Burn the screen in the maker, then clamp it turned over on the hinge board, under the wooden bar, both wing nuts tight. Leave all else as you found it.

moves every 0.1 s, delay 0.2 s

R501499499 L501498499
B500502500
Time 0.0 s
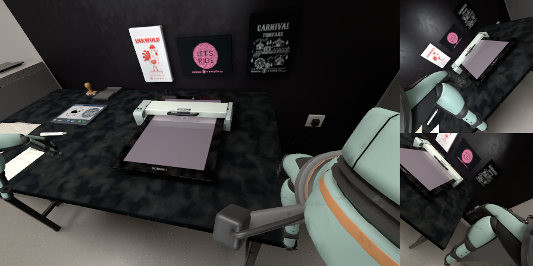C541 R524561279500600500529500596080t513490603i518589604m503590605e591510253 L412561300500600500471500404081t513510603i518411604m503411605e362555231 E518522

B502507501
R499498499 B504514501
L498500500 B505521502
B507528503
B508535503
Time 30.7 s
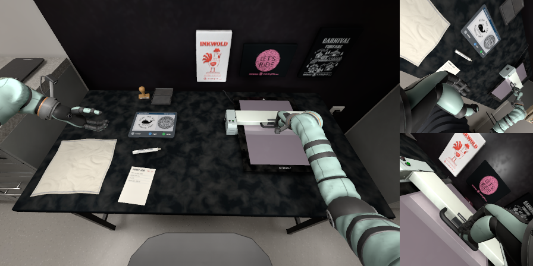C552 R585648376500598518501482598000t510534603i517539604m503544606e588608272 L423598340600499500499400500030t512482604i518439605m504439605e373564265 E500548

hold
hold
hold
hold
Rt503506499
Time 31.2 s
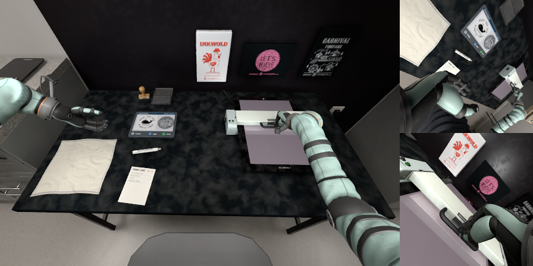C552 R585648376500598518501482598000t510534603i517539604m503544606e588608272 L423598340600499500499400500030t512482604i518439605m504439605e373564265 E500548

hold
hold
hold
hold
hold
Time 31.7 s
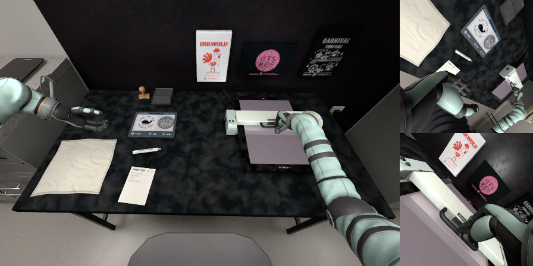C552 R585648376500598518501482598000t510534604i517539604m503544606e588608272 L423598340600499500499400500030t512482604i518439605m504439605e373564265 E500548

hold
hold
hold
hold
hold
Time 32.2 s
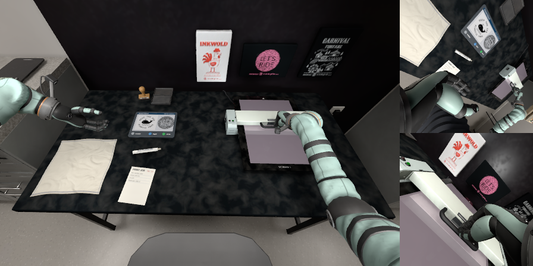C552 R585648376500598518501482598000t510535604i517539604m503544606e588608272 L423598340600499500499400500030t512482604i518439605m504439605e373564265 E500548

hold
hold
hold
hold
hold
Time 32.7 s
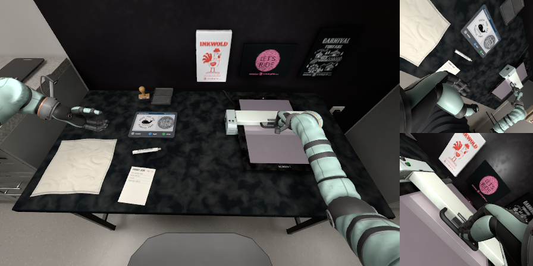C552 R585648376500598518501482598000t510535604i517539604m503544606e588608272 L423598340600499500499400500030t512482604i518439605m504439605e373564265 E500548

hold
hold
hold
hold
hold
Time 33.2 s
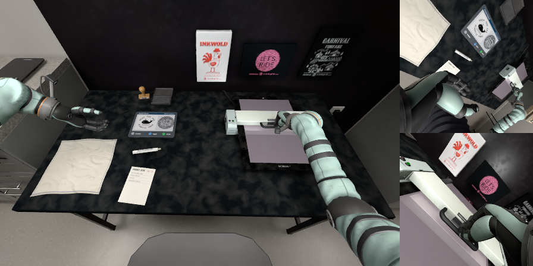C552 R585648376500598518501482598000t510535604i517539605m503544606e588608272 L423598340600499500499400500030t512482604i518439605m504439605e373564265 E500548

hold
hold
hold
hold
hold
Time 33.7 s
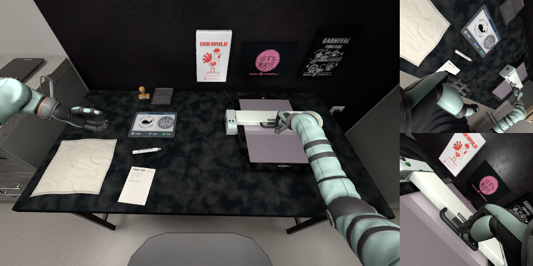C552 R585648376500598518501482598000t510535604i517539605m503544606e588608272 L423598340600499500499400500030t512482604i518439605m504439605e373564265 E500548

hold
hold
hold
hold
hold
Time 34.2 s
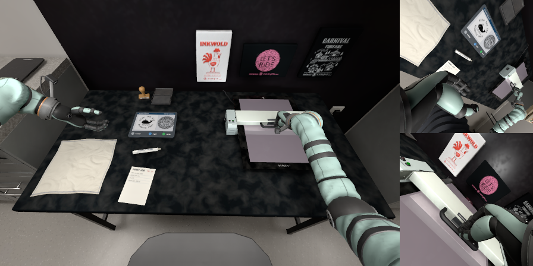C552 R585648376500598518501482598000t510535604i517540605m503544606e588608272 L423598340600499500499400500030t512482604i518439605m504439605e373564265 E500548

hold
hold
hold
hold
hold
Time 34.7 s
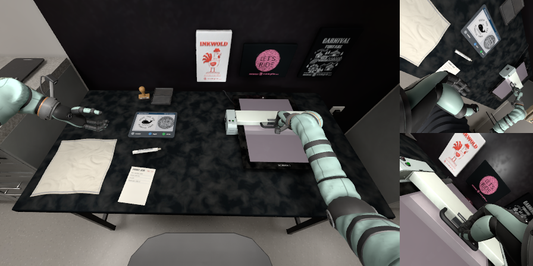C552 R585648376500598518501482598000t510535604i517540605m503544606e588608272 L423598340600499500499400500030t512482604i518439605m504439605e373564265 E500548

hold
hold
hold
hold
hold
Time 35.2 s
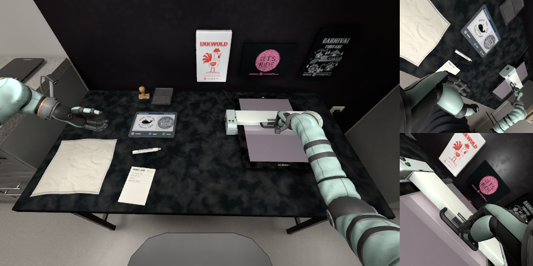C552 R585648376500598518501482598000t510535604i517540605m503544606e588608272 L423598340600499500499400500030t512482604i518439605m504439605e373564265 E500548

hold
hold
hold
hold
hold
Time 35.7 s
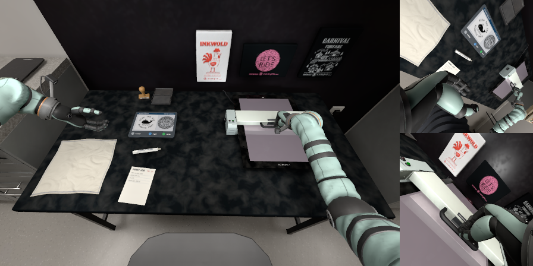C552 R585648376500598518501482598000t510535604i517540605m503544606e588608272 L423598340600499500499400500030t512482604i518439605m504439605e373564265 E500548

hold
hold
hold
hold
hold
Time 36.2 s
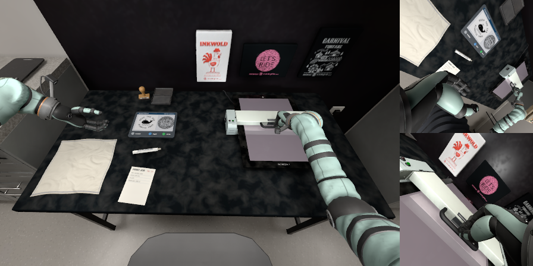C552 R585648376500598518501482598000t510535604i517540605m503544606e588608272 L423598340600499500499400500030t512482604i518439605m504439605e373564265 E500548

hold
hold
hold
hold
hold
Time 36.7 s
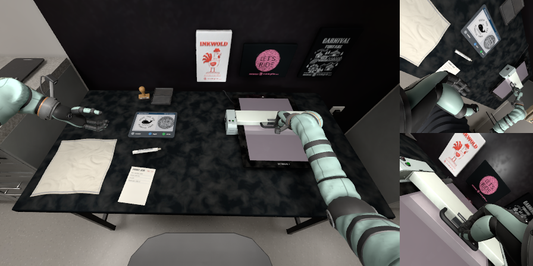C552 R585648376500598518501482598000t510535604i517540605m503544606e588608272 L423598340600499500499400500030t512482604i518439605m504439605e373564265 E500548

hold
hold
hold
hold
hold
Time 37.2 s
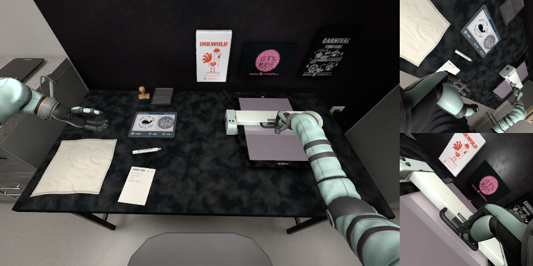C552 R585648376500598518501482598000t510535604i517540605m503544606e588608272 L423598340600499500499400500030t512482604i518439605m504439605e373564265 E500548

hold
hold
hold
hold
hold
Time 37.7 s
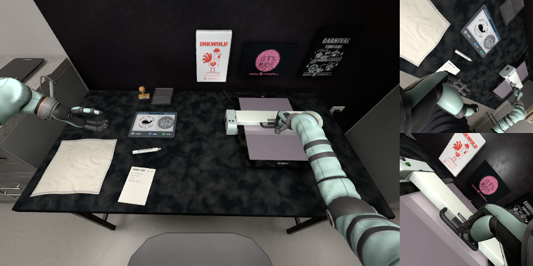C552 R585648376500598518501482598000t510535604i517540605m503544606e588608272 L423598340600499500499400500030t512482604i518439605m504439605e373564265 E500548

hold
hold
hold
hold
hold
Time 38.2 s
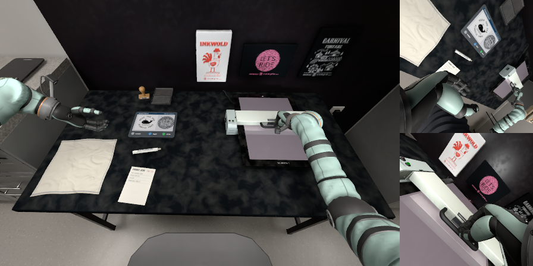C552 R585648376500598518501482598000t510535604i517540605m503544606e588608272 L423598340600499500499400500030t512482604i518439605m504439605e373564265 E500548

hold
hold
hold
hold
hold
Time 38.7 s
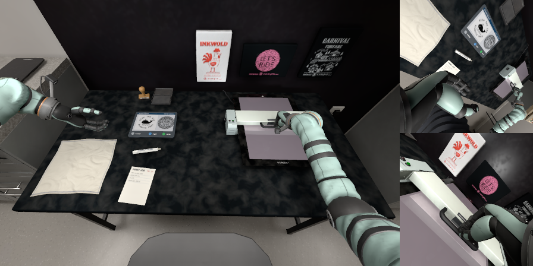C552 R585648376500598518501482598000t510535604i517540605m503544606e588608272 L423598340600499500499400500030t512482604i518439605m504439605e373564265 E500548

hold
hold
hold
hold
hold
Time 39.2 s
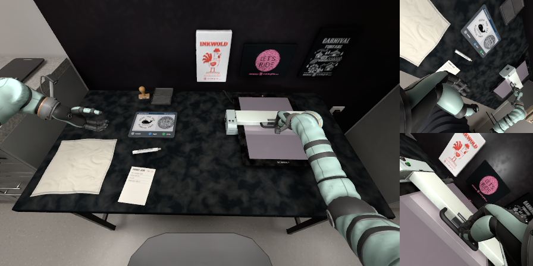C552 R585648376500598518501482598000t510535604i517540605m503544606e588608272 L423598340600499500499400500030t512482604i518439605m504439605e373564265 E500548

hold
hold
hold
hold
hold
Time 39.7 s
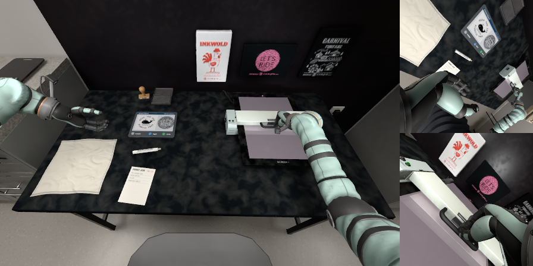C552 R585648376500598518501482598000t510535604i517540605m503544606e588608272 L423598340600499500499400500030t512482604i518439605m504439605e373564265 E500548

hold
hold
hold
hold
hold
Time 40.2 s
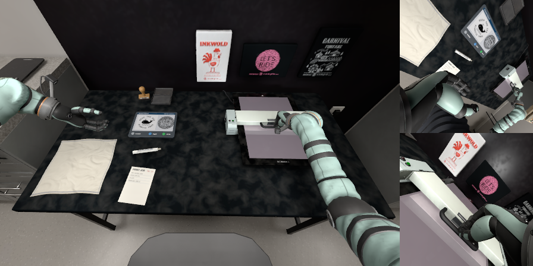C552 R585648376500598518501482598000t510535604i517540605m503544606e588608272 L423598340600499500499400500030t512482604i518439605m504439605e373564265 E500548

hold
hold
hold
hold
hold
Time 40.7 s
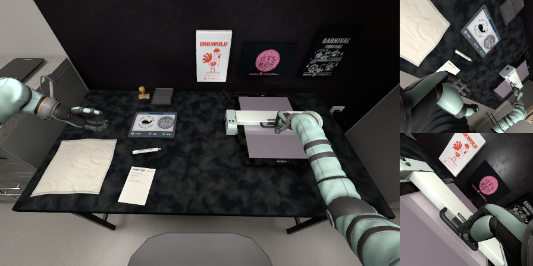C552 R585648376500598518501482598000t510535604i517540605m503544606e588608272 L423598340600499500499400500030t512482604i518439605m504439605e373564265 E500548

hold
hold
hold
hold
hold
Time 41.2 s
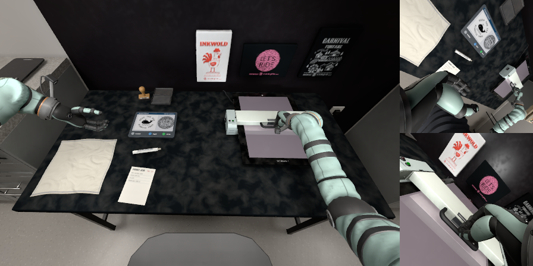C552 R585648376500598518501482598000t510535604i517540605m503544606e588608272 L423598340600499500499400500030t512482604i518439605m504439605e373564265 E500548

hold
hold
hold
hold
hold
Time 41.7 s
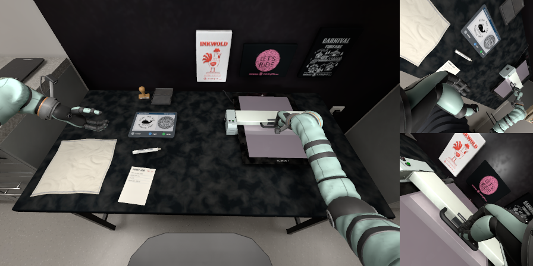C552 R585648376500598518501482598000t510535604i517540605m503544606e588608272 L423598340600499500499400500030t512482604i518439605m504439605e373564265 E500548

hold
hold
hold
hold
hold
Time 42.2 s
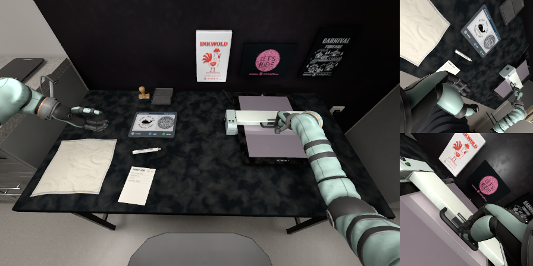C552 R585648376500598518501482598000t510535604i517540605m503544606e588608272 L423598340600499500499400500030t512482604i518439605m504439605e373564265 E500548

hold
hold
hold
hold
hold
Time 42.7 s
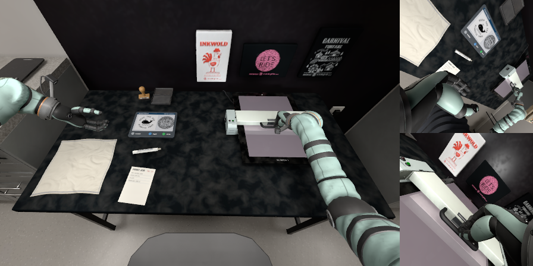C552 R585648376500598518501482598000t510535604i517540605m503544606e588608272 L423598340600499500499400500030t512482604i518439605m504439605e373564265 E500548

hold
hold
hold
hold
hold
